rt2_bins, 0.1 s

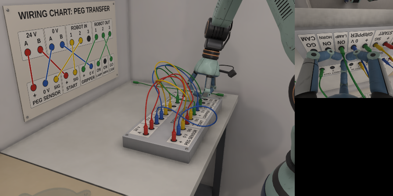R 285 -338 75, 14 18 -97, 57 79 22, 11, tips 0 -14 130, 11 8 131, -11 7 131. Base. Camera 139 612 436, 33 -87 -36, -94 -35 -1

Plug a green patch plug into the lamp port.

0 128 127 147 128 128 128 220 128 124 129 132 130 128 125 131 129 128 128 128
